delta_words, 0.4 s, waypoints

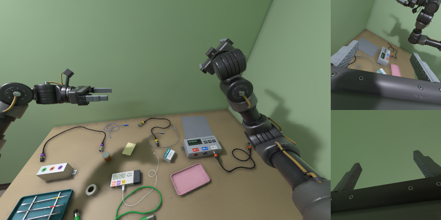R 204 148 573, 7 11 99, -57 82 -4, 110. L -253 277 452, 96 14 24, 27 -26 -93, 110. Base. Camera 666, 0 63 78, 100 0 0

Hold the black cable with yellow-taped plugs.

R left 139 down 61 near 30 ccw 12 tipright 17 L right 0
